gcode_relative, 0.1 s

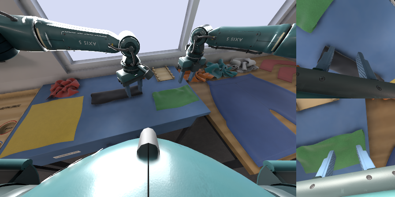R 531 -197 880, 1 1 -100, 26 -97 0, 48. L 440 64 882, 0 1 -100, -63 78 1, 51. Base. Head 0 49. Camera 108 0 1210, 66 0 -75, 0 -100 0

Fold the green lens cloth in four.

T1 G91 G1 X-3.7 Y3.2 Z6.4
T2 G91 G1 X-10.3 Y15.9 Z6.9 A0.1 B0.1 C4.1 S51.9
